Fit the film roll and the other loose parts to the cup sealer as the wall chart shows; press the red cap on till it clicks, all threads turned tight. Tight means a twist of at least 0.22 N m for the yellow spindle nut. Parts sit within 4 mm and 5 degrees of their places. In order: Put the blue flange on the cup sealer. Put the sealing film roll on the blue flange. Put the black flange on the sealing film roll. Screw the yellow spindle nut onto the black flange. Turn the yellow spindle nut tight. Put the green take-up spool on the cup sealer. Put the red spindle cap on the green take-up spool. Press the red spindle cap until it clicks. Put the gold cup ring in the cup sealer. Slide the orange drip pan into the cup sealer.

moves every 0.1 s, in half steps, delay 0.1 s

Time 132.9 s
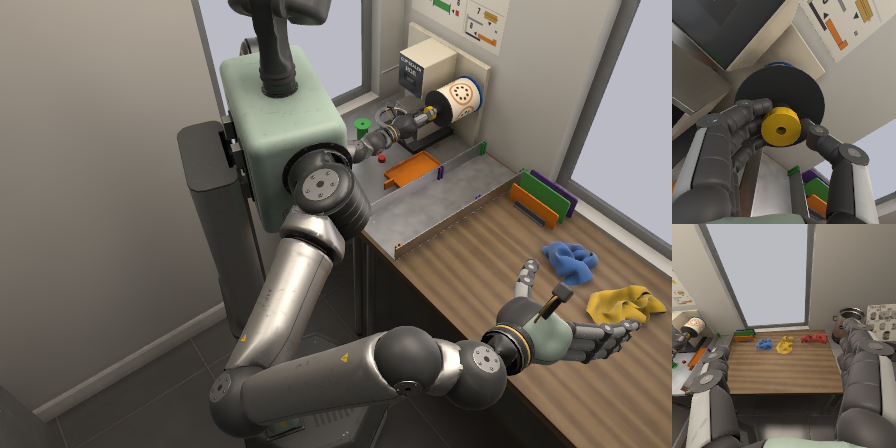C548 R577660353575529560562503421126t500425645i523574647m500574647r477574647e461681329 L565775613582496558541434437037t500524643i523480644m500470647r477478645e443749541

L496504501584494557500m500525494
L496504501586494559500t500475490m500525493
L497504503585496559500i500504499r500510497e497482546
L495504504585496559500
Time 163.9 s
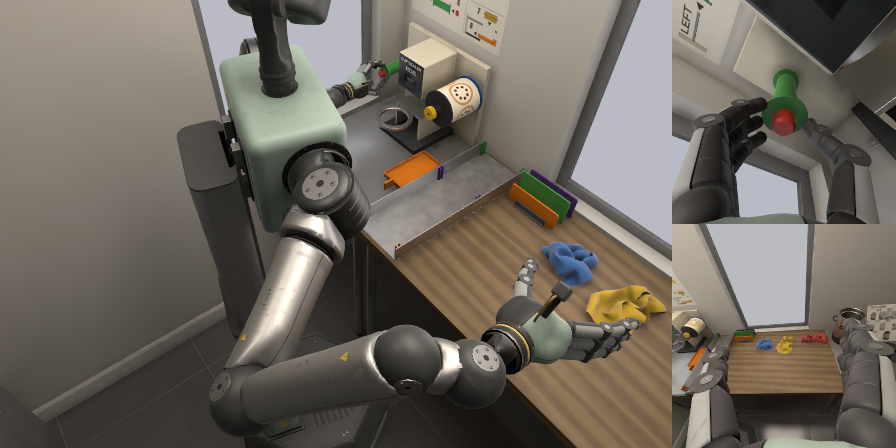C548 R577660354575529560562503421126t500425645i523574647m500574647r477574647e461681329 L527775674575504566530587461045t500531645i523472647m500468647r477472646e435726579

L476496487501506497500t500492500i500507500m500505500r500507500
L480498490501506497500t500489500i500510500m500508500r500510500
L487500494501508497500t500488500i500511500m500510500r500511500
L494500496503508497500t500494500i500505500m500511500r500505500
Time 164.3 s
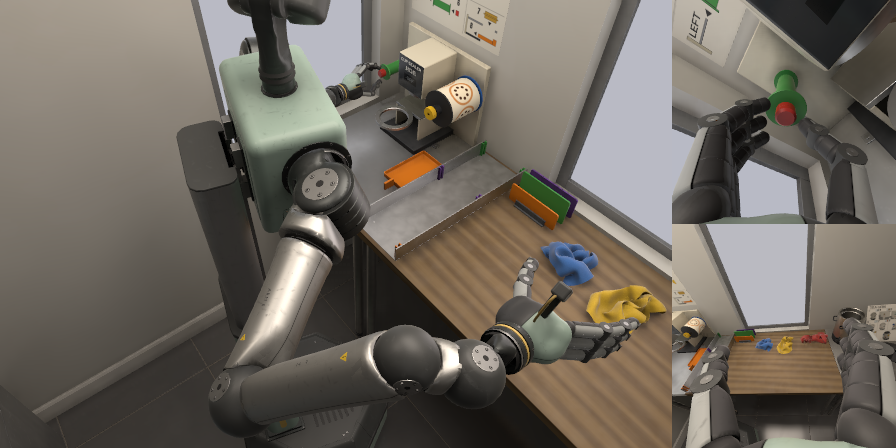C548 R577660353575529560562503421126t500425645i523574647m500574647r477574647e461681329 L522775671578502562529587460030t500523645i523479647m500475647r477479647e430725579

L497500499503506497500t500494500i500505500m500505500r500505500
L497500499502506499500m500505500
L498498501t500496499m500501500r500502500
L501500502t500499500m500503500r500501500
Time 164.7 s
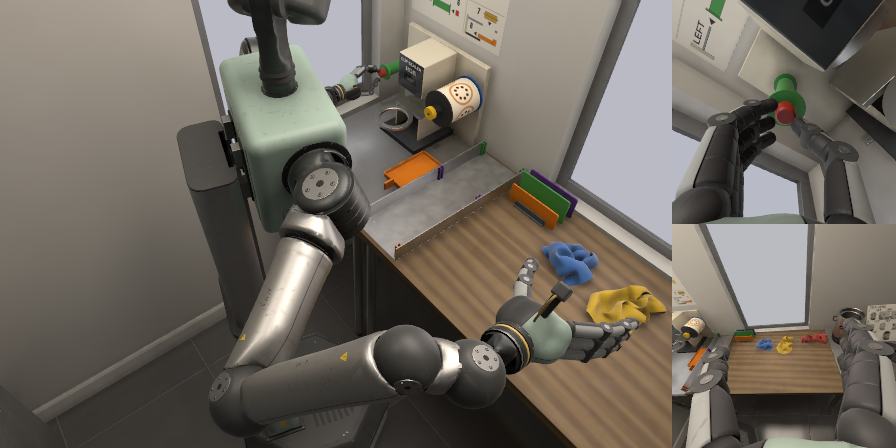C548 R577660354575529560562503421126t500425645i523574647m500574647r477574647e461681329 L522775671581500559529587460017t500517645i523485647m500483647r477485647e431725579

L506498504
L508498506m500502500
L513498508
L517500511
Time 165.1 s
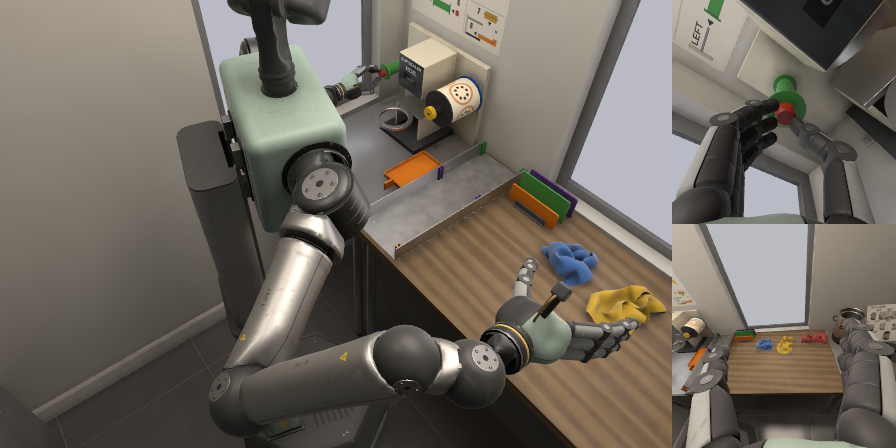C548 R577660353575529560562503421126t500425645i523574647m500574647r477574647e461681329 L523775672581501558528587460013t500516645i523486647m500485647r477485647e434725579

L517500513
L520496514t500501500
L526496519
L526496520m500501500
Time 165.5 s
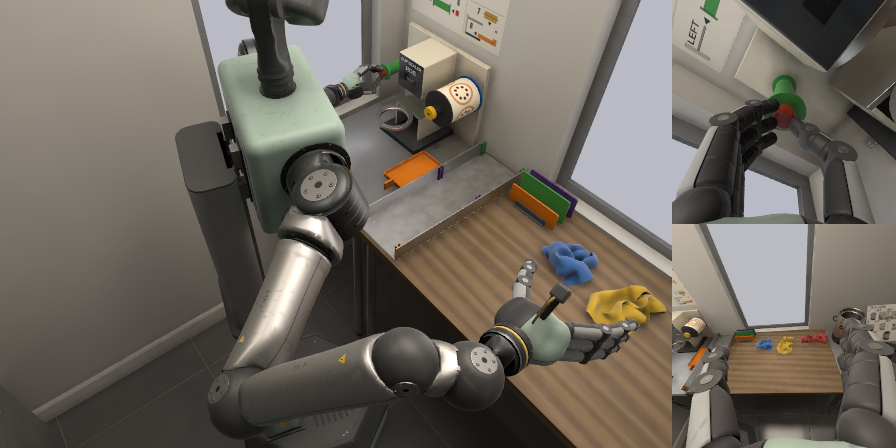C548 R576660353575528560562503421126t500425645i523574647m500574647r477574647e461681328 L525775673581501558528587460013t500515644i523486647m500485646r477485647e437726579

L524496519m500502500
L524496519i500501500m500500501r500501500
Lt500497499i500503499m500502500r500503499
hold
